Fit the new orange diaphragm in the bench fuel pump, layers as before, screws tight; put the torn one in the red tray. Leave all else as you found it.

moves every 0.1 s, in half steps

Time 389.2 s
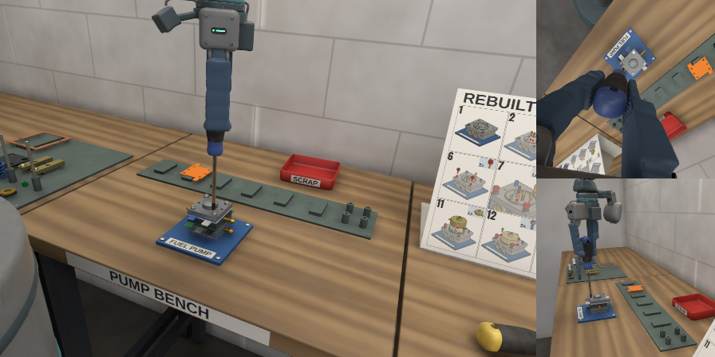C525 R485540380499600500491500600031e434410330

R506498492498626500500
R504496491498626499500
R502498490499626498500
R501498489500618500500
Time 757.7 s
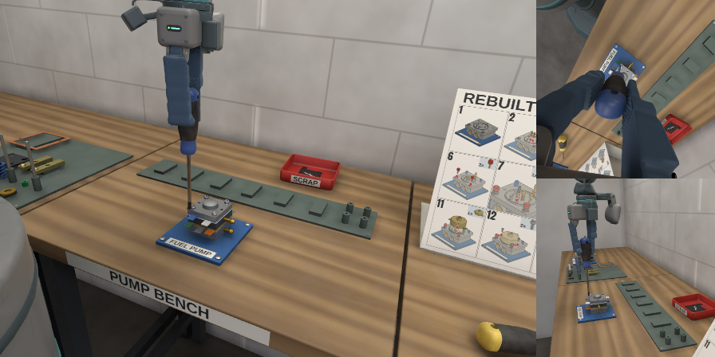C525 R473541385500600499518501598031e430410332

R516500501502628500500
R516500497504628498500
R515500494503626498500
R515500489501626498500
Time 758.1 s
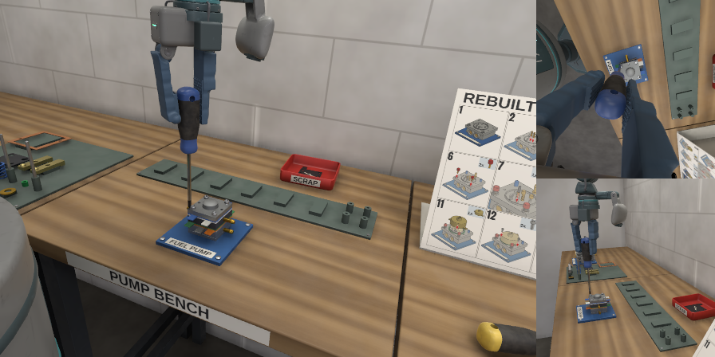C525 R476541385499600499583501556031e431410332

R513500489501618498500
R507500491499578498500
R502500496500532496500
hold
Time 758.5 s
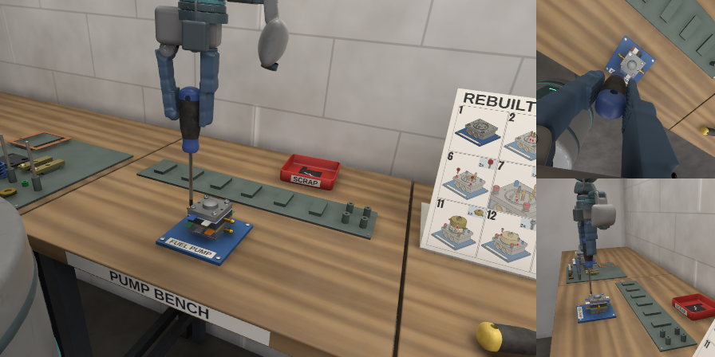C525 R478541383498600500600502491031e432410332

hold
R502490498
R502482500502490496500
R496484504502450496500
